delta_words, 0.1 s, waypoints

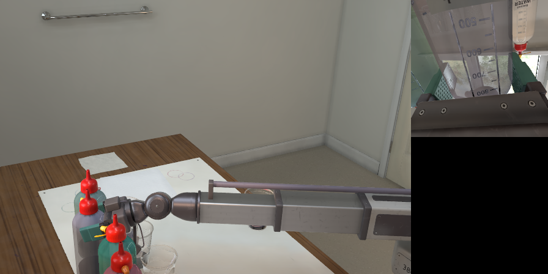R -276 713 1060, -96 25 -10, 11 0 -99, 82. Base. Camera 876, 1 40 92, 100 -3 0

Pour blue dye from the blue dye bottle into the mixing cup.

R left 1 up 33 tipaway 0 close 4 B500501500
